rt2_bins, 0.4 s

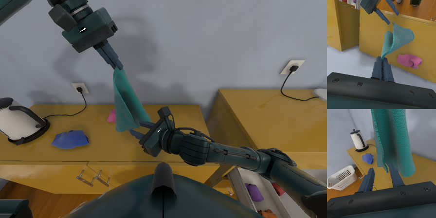R 350 90 482, 53 79 -32, 83 -56 1, 37. L 448 141 665, 13 -36 -92, 2 93 -36, 3. Base. Head 0 43. Camera 112 0 798, 73 0 -68, 0 -100 0

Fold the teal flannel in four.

0 137 143 123 128 128 128 169 128 128 128 128 128 128 254 128 128 128 128 128
